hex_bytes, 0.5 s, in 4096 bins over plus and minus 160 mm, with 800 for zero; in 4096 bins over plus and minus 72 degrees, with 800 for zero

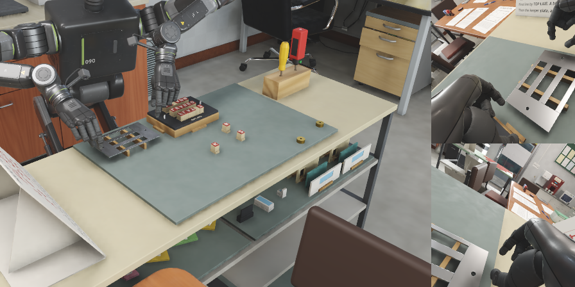R -296 728 1169, 34 93 -14, 63 -34 -70, 13, tips 15 27 124, 15 67 126, 6 43 74, -10 40 66, -22 39 60. L -150 700 1340, -20 98 -5, -28 -1 96, 32, tips 15 -15 124, 15 -79 125, 6 -44 74, -10 -40 66, -21 -40 59. Base. Camera 793, 2 52 85, 100 -4 0

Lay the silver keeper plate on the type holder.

7FC800802800800800DD58008008008008008008008008008008008008008008008227358F989D82B583AB4800800800800800800800800800800800800800800800800800800
